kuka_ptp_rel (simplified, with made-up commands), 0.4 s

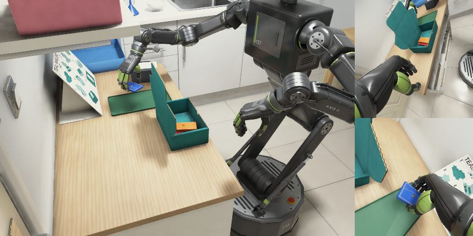R joints 45 44 -32 85 57 -71 -4, 585 -300 921, -1 -1 -100, 92 39 -1, 54, tips 13 14 124, 22 83 126, 4 84 125, -12 79 121, -27 87 110. L joints 17 67 -4 118 92 -79 -24, 389 297 992, -1 0 -100, -56 83 0, 31, tips 15 -24 124, 21 -70 126, 4 -70 125, -12 -70 122, -27 -72 110. Torso joints 436. Base. Camera 919 865 1589, -35 -73 -59, -89 45 -3

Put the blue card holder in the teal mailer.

R: PTP_REL {A1 -10.11, A2 10.99, A3 5.02, A4 13.10, A5 25.38, A6 -5.12, A7 -30.34}
R: GRIP(39.9)
L: PTP_REL {A1 0.25, A2 -0.13, A3 -0.23, A4 -0.22, A5 -0.06, A6 -0.09, A7 -0.09}
L: GRIP(30.7)
